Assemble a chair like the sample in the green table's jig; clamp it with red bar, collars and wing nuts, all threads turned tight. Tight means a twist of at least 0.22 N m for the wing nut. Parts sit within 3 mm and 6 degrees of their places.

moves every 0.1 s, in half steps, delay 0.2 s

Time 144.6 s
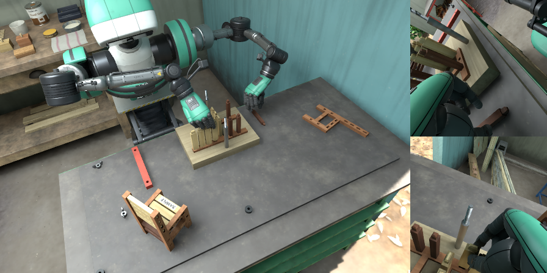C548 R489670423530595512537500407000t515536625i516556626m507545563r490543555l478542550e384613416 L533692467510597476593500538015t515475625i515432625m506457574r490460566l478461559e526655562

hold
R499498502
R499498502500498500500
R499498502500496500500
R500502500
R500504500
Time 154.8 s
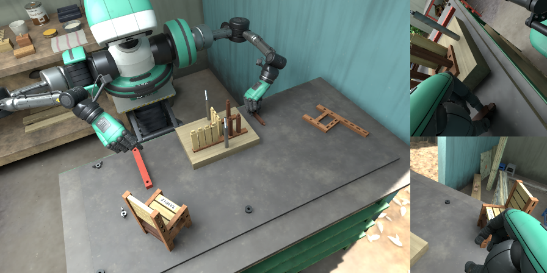C548 R432656395542589515553489416017t515525624i515569625m506544574r490540566l479539560e317629425 L533698468509596475593501538002t515465625i515438627m506457574r490460566l478461559e525657563

R598444551498480475500 Lt502483493i504521491m500500497r500500497l501500497
R598446551500480476500 L504504502t502481492i504522491m500500497
R594446549499482478500e568478475 L504488495501502498500t502481493i504522491m500500497r500500497l501500497
R589450547499484478500e565476480 L505468485497508497500m500500497r500500497
R569460537499488482500e554482486 L506444457488520493500t502484494i502519493m500500497l500500498
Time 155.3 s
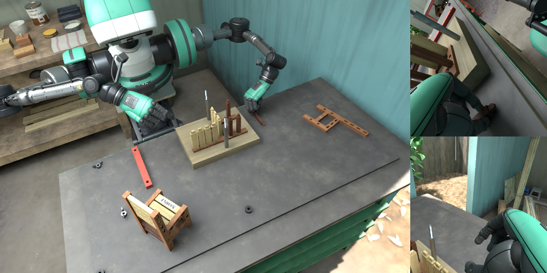C548 R457641409556580522564475427017t515525624i515569625m506544574r490540566l479539560e332622417 L533698468509596475593501538000t515463624i516441626m506457572r490460564l479461557e525657563

R545472526499492487500e534490491 L507430433480530491500t503489497i497513496m500500497r500500497l500500498
R521486511501496494500 L508424416476536490500t506491497i497511496m500500497l500500498
L510420411476540490500i499512496m500500497r500499497l500499498
L510420411475540487500i501511496m500500497l500499498
L510420411475540487500m500499498
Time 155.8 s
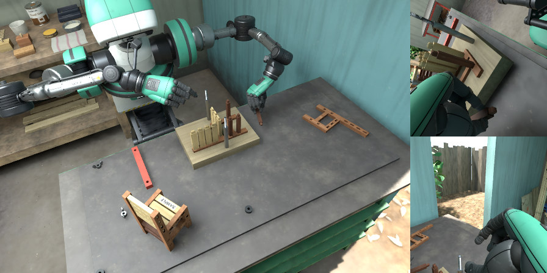C548 R476631418565571528567465435017t515525624i515569625m506544574r490540566l479539560e344618414 L534687458509593465597499523000t513463624i517441627m506457567r490460560l479461554e532649553

L510418413474540489500t501488496m500499498r500499499l500499499e516444413
L506420415472542488500t500489497m500499499e508450412
L483430427469544491500i501512497r499499499l500499499
L456434446464548493500i501511497r499499499
L423452476462548497500t502488496i502512496
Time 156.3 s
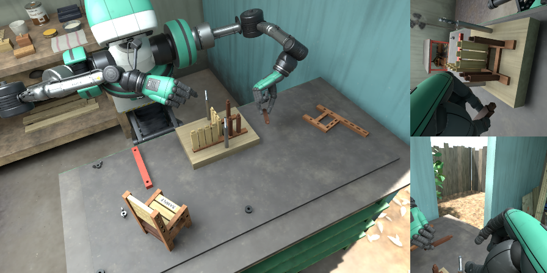C548 R476631418565571528567465434017t515525624i515569625m506544574r490540566l479539560e344619414 L537664432500582442598489485001t517464624i516441626m507455563r490459557l478459551e537634531

L400466498462548501500t502489497i502511497r500499499
L389474511463548504500t502487496i502513496
L387476514463546504500t501486495i502515495
L394480513466542503500t501484495i502517494r500499500
L406484511471538503500t501483494i503519493
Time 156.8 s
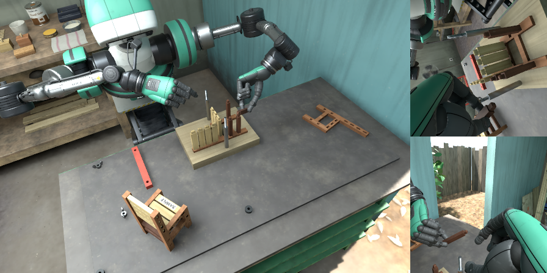C548 R476631418565571528567465435017t515525624i515569625m506544574r490540566l479539560e344618414 L516652425473560425584477451001t517464625i516441627m507455563r490458556l478458551e537631527

L431486509479530504500t502481493i504521492
L455490504486520503500t502480492
L480496502493510501500
Lt502486495i501516494m500499499
L499500502t502491498i499512496
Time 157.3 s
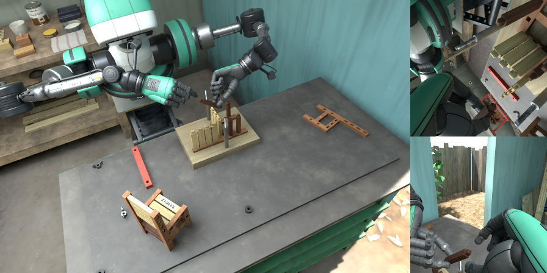C548 R476631418565571528567465434017t515525624i515569625m506544574r490540566l479539560e344618414 L494647428450542425568465435000t516463624i518441627m507455563r490457556l478458551e537632528

hold
R500502500499500497500 Lt502491497i500511496
R504514502497498492500 Li501510497m500501501
R509526504492494488500 Li502509497r500500501l500500501
R516534509490494487500 Li501509497m500501502
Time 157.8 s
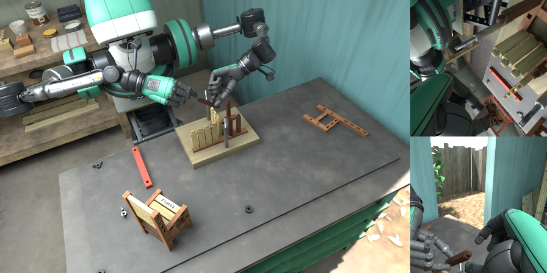C548 R476631418565571528567465435017t515525624i515569625m506544574r490540566l479539560e344619414 L493647428448541425567465435001t516464625i516441627m507454562r490457556l478458551e537632528

R521536511492494488500t500503500i500497500 Lt501491497r500501501
R525532513t500505500i500495500 Lr500501501l501501501
R524524510i500495500e524520489 Lt501492498i501509498m500500501
R515512506t500504500i499500500e513506495
Rt500504500e507500499 Lm500500501l500500501
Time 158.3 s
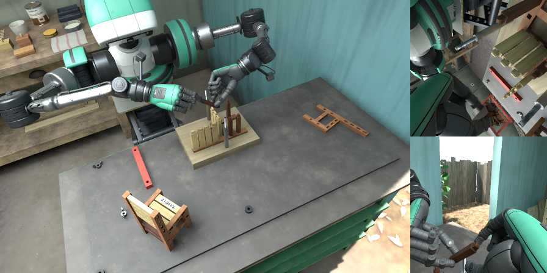C548 R480639420570566527566455440014t515527624i515567626m506544574r490540566l479539560e346626410 L493647428448541425567465435001t516464624i516441626m507456564r490458557l478459552e537632528

R500502500i500502500 Lr500500501
Rt500503500 Lm500500501
Rt500504500
hold
Rt500503500
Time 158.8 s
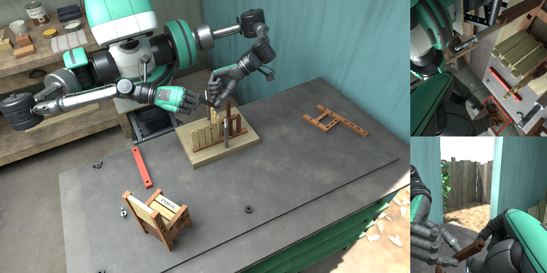C548 R482641421570566527566455440008t515532624i515567626m506544574r490540566l479539560e348627410 L493647428448541425567465435001t516464625i515441627m507456565r490458559l478459553e537633527

Rt500503500 Lt501494498i501506498
Rt500503500 Lt500498499i500502499
Rt500503500 Lt500501500i500499500
Rt500503500 Lt500501500i500499500
Rt499503500 Lt500502500i500498500
